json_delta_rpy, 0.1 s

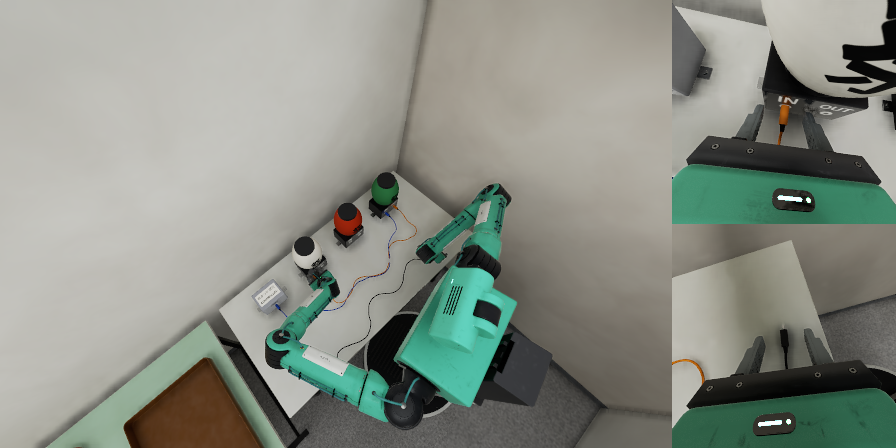R 195 -459 795, -22 -63 -74, -95 32 0, 58. L 635 21 809, 66 -14 -74, -22 -98 0, 58. Base. Camera 210 264 2202, 32 -34 -88, -81 -59 -7

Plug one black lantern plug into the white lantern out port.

{"left": {"position": {"x": -7.9, "y": 2.4, "z": 8.9}}}
